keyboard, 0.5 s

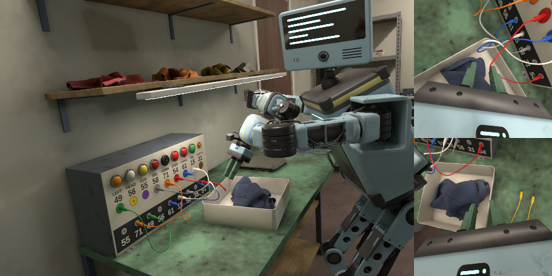R 216 346 1274, -57 82 3, 7 1 100, 30. L 47 389 1112, -53 82 -22, -38 0 93, 30. Base. Camera 560, -2 20 98, 99 10 0

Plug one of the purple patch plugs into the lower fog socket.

B -29 -43 -7.1
